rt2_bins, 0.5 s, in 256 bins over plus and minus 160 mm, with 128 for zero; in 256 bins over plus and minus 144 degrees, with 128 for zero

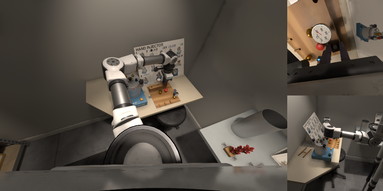R 767 -178 53, 0 0 -100, 98 18 0, 24. Base. Head -1 55. Camera 242 -1 624, 57 -1 -82, -2 -100 0

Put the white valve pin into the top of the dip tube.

0 128 128 128 128 128 128 254 128 128 128 128 128
